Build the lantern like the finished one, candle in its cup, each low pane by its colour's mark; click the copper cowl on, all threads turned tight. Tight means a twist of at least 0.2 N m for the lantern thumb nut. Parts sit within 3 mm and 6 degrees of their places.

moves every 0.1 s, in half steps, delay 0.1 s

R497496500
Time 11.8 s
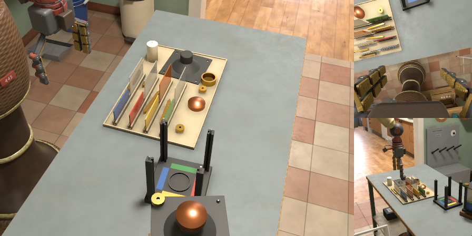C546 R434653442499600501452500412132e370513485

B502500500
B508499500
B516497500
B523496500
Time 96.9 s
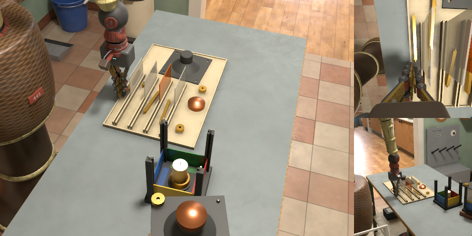C546 R460712486500600500595500468000e432542487

R512496542
R512496542
R509494535
R503482516
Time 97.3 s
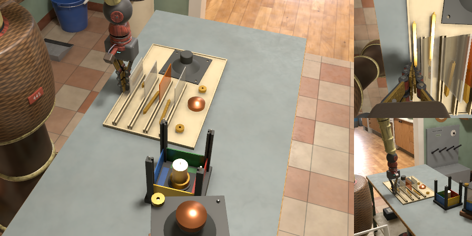C546 R463712493500600499595500468000e433542492

R498468504
R501462507
R506462519
R513474539
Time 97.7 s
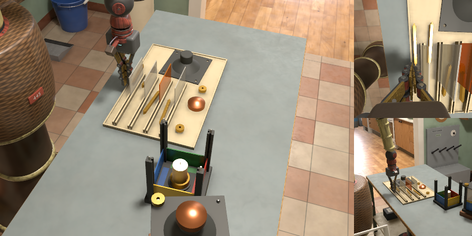C546 R464706496500600500595500468000e429537495

R522486557
R529490570
R531490579
R525492573
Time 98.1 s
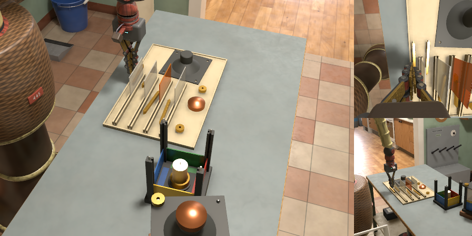C546 R469704507500600499595500468000e429537501

R521492561502500499519
R515492542
R508494528
R503496513
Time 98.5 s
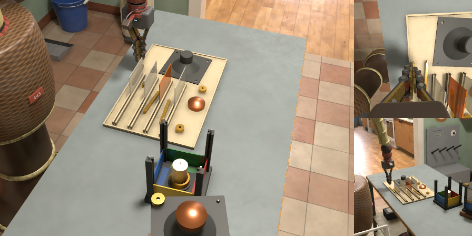C546 R474703522500600499595500468000e430539510

hold
hold
hold
hold
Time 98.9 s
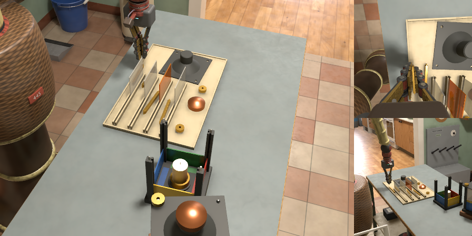C546 R475703523500600500595500468012e430539510

R497496500
hold
hold
R493506485
R488516471
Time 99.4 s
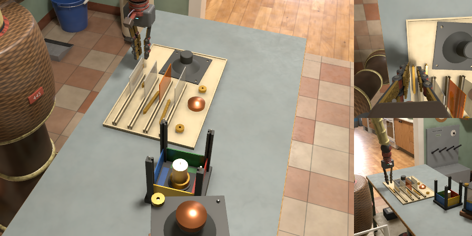C546 R475703523500600500595500468019e430539510

R486524462
R489528465
R492530478
R496526493
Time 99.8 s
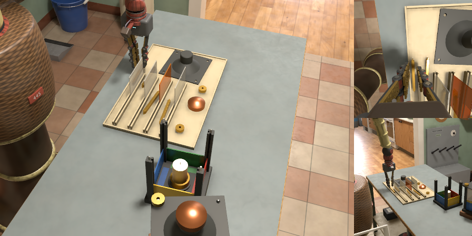C546 R472709515500600500595500468019e433543506

R497512500
R496502501
hold
R496496498500500500481
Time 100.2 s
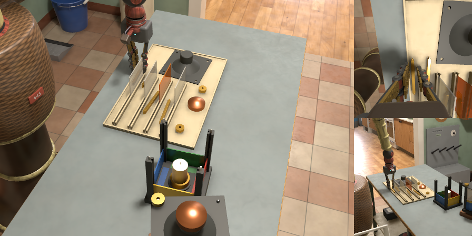C546 R472712515500600500595500468019e434544507

hold
hold
hold
hold
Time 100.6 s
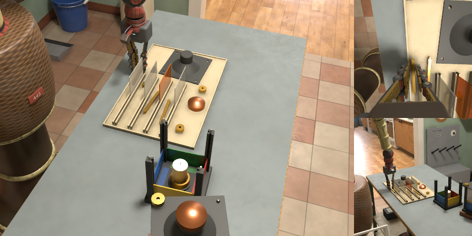C546 R472712515500600500595500468010e434544507

hold
hold
hold
hold
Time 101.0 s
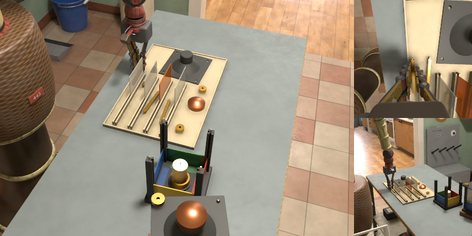C546 R472712515500600500595500468008e434544507

hold
hold
hold
R499478498
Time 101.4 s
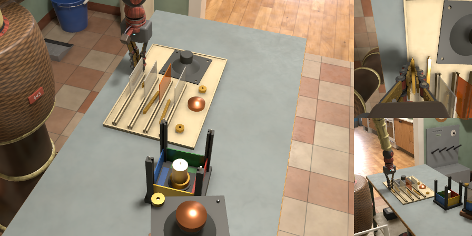C546 R472712515500600500595500468008e434544507

R499458498
R497432500
R496412498
R499398490
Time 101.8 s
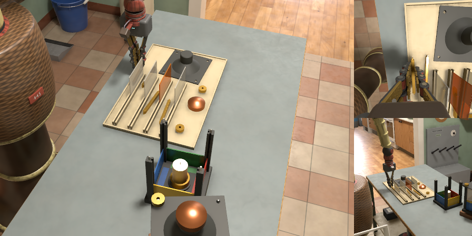C546 R472702515501600500595499468008e427535505

R502394477
R505398459
R506406439
R510422423501498502500
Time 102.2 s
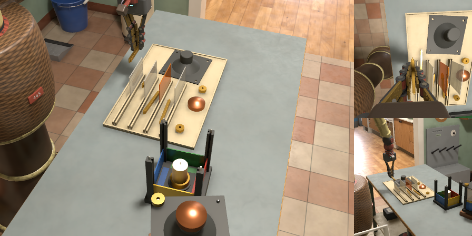C546 R473680509501600500595499469008e414522498

R511438409
R514456399500498500500
R514470393
R514476390500498500500
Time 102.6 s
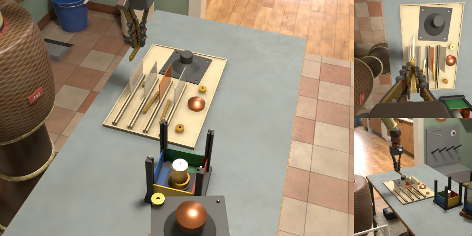C546 R476669489500600502595500470008e409518488

R513478389
R513480389499498498500
R513480389500498497500
R514480390
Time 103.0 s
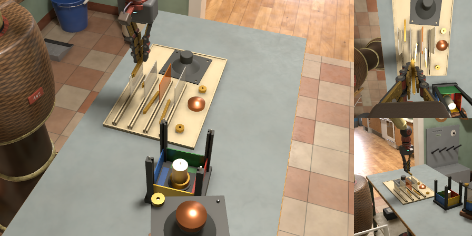C546 R479665469500600503596501471008e409518480

R513480389500500500500
R513480389500498500500
R516480389
R514480390500498500500
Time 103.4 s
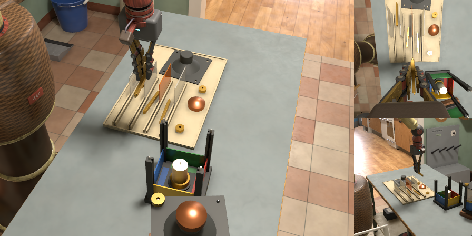C546 R483661443501600505596500472008e411520467

R513480392
R513480395500498497500
R512484403
R508498423502500499500
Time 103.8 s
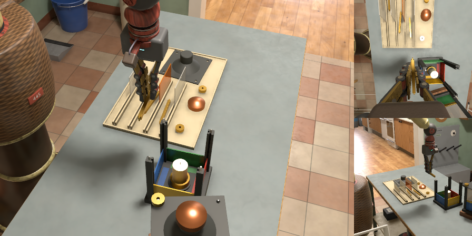C546 R487657420502600507596500474008e414524457

R506514442
R502528469
R500528487500500500500
R499516498
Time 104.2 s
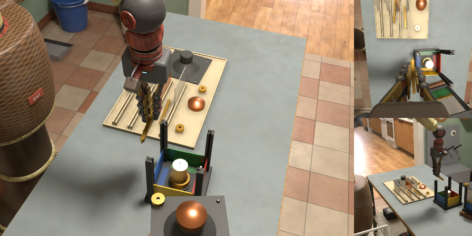C546 R489662409502600508596501473008e417529451

Re512502490
hold
hold
R512502498502498499500
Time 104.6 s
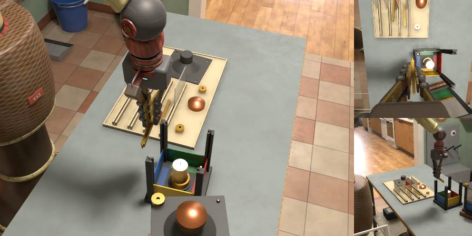C546 R489663409502600508596501474008e418529450

R525506495
R520510496
R509510498
R498512501
